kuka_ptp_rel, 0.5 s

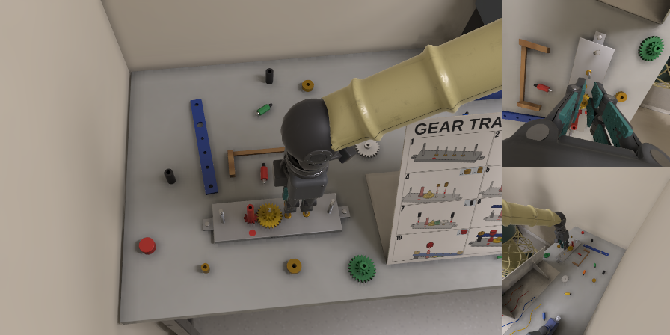R joints 118 15 53 106 -69 -57 0, 669 60 94, 1 1 -100, -97 26 -1, 14. Torso joints 604. Camera 392 236 829, 44 -14 -89, -34 -94 -2

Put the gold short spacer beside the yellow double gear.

PTP_REL {A1 -0.17, A2 -0.11, A3 -0.63, A4 0.06, A5 -0.43, A6 0.40, A7 -0.01}
GRIP(7.2)
